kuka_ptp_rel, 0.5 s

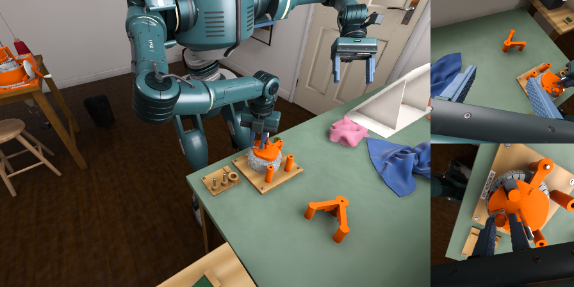R joints 72 22 -102 113 -113 80 -33, 326 -34 100, 1 0 -100, 79 61 0, 22. L joints 16 89 -24 134 -102 35 8, 416 234 286, 58 -51 -64, -65 -76 1, 79. Torso joints 414. Base. Camera 716 -427 570, -65 39 -65, 53 85 -3

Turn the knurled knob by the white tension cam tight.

R: PTP_REL {A1 6.56, A2 -1.40, A3 -6.63, A4 0.05, A5 3.88, A6 -6.19, A7 -59.34}
R: GRIP(21.8)
L: PTP_REL {A1 0.22, A2 -0.42, A3 0.15, A4 0.05, A5 -0.20, A6 0.63, A7 0.19}
